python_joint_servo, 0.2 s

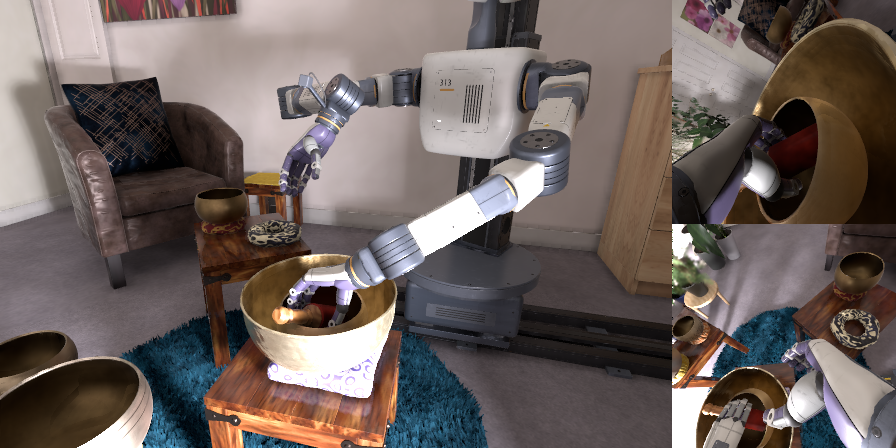R joints 81 38 -82 112 -129 94 -9, 593 -126 590, 54 45 -71, 16 -88 -44, 77, tips 15 1 124, 21 92 125, 4 93 125, -13 93 122, -27 91 109. L joints 67 13 -91 37 -43 43 77, 707 36 369, 33 -19 -93, 0 98 -20, 57, tips 15 -10 124, 21 -82 126, 4 -81 126, -12 -76 122, -27 -78 110. Torso joints 279. Base. Camera 1132 498 781, -68 -65 -33, -69 72 -1
right.servo_j([1.421, 0.667, -1.438, 1.958, -2.260, 1.647, -0.165])
right.gripper.move(0.077)
right.move_thumb(0.015, 0.001, 0.124)
right.move_index(0.021, 0.092, 0.125)
right.move_middle(0.004, 0.093, 0.125)
right.move_ring(-0.013, 0.093, 0.122)
right.move_little(-0.027, 0.091, 0.109)
left.servo_j([1.177, 0.235, -1.580, 0.644, -0.757, 0.745, 1.336])
left.gripper.move(0.057)
left.move_thumb(0.015, -0.010, 0.124)
left.move_index(0.021, -0.082, 0.126)
left.move_middle(0.004, -0.081, 0.126)
left.move_ring(-0.012, -0.076, 0.122)
left.move_little(-0.027, -0.078, 0.110)
torso.move(0.279)
base.move(0.000, 0.000, 0.000)

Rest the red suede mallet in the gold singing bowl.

right.move_thumb(0.015, 0.000, 0.124)
right.move_index(0.021, 0.093, 0.126)
right.move_middle(0.004, 0.093, 0.126)
right.move_little(-0.027, 0.094, 0.107)
left.gripper.move(0.070)
left.move_thumb(0.015, -0.004, 0.124)
left.move_index(0.021, -0.088, 0.126)
left.move_middle(0.004, -0.088, 0.126)
left.move_ring(-0.012, -0.088, 0.122)
left.move_little(-0.027, -0.090, 0.109)
